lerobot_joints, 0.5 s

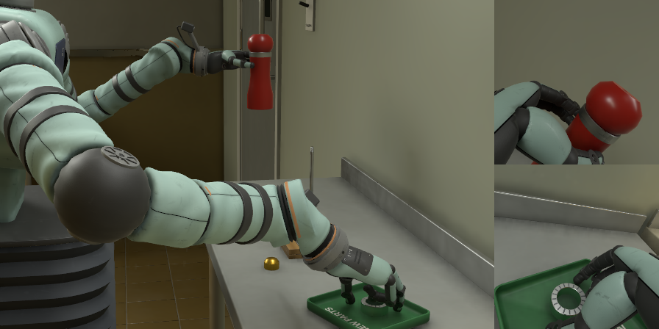R joints 35 70 -47 107 41 -53 119, 542 -302 19, 26 43 -86, 85 -53 0, 35, tips 13 7 105, 13 72 106, 5 37 62. L joints 5 52 18 130 59 -46 114, 497 312 294, 60 -79 -12, -79 -61 0, 37, tips 13 -14 104, 20 -64 105, 6 -63 105. Torso joints 227. Base. Camera 206 -1168 428, 17 96 -23, 98 -18 0
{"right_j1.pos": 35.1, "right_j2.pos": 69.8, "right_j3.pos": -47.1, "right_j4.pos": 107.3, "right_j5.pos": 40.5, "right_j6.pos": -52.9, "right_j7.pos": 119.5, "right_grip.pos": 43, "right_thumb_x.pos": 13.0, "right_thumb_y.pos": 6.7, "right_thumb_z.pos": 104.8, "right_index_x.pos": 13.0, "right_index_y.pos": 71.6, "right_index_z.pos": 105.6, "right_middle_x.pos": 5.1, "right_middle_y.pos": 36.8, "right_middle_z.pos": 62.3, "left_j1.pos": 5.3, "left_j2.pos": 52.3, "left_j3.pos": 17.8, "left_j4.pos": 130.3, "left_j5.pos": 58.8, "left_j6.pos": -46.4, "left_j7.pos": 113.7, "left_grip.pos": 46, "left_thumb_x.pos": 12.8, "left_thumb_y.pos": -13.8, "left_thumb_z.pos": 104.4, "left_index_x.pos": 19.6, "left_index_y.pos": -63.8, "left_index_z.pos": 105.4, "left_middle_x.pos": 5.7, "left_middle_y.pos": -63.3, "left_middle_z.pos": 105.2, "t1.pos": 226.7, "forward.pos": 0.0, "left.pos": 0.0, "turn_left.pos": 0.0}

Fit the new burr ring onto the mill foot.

{"right_j1.pos": 35.1, "right_j2.pos": 69.9, "right_j3.pos": -47.1, "right_j4.pos": 107.3, "right_j5.pos": 40.5, "right_j6.pos": -52.9, "right_j7.pos": 119.5, "right_grip.pos": 30, "right_thumb_x.pos": 13.1, "right_thumb_y.pos": 12.5, "right_thumb_z.pos": 104.8, "right_index_x.pos": 13.1, "right_index_y.pos": 63.5, "right_index_z.pos": 105.6, "right_middle_x.pos": 5.2, "right_middle_y.pos": 36.7, "right_middle_z.pos": 61.7, "left_j1.pos": 5.3, "left_j2.pos": 52.3, "left_j3.pos": 17.9, "left_j4.pos": 130.3, "left_j5.pos": 58.8, "left_j6.pos": -46.4, "left_j7.pos": 113.7, "left_grip.pos": 28, "left_thumb_x.pos": 15.8, "left_thumb_y.pos": -30.8, "left_thumb_z.pos": 101.4, "left_index_x.pos": 19.0, "left_index_y.pos": -55.1, "left_index_z.pos": 104.3, "left_middle_x.pos": 5.2, "left_middle_y.pos": -54.8, "left_middle_z.pos": 103.0, "t1.pos": 226.7, "forward.pos": 0.0, "left.pos": 0.1, "turn_left.pos": 0.0}
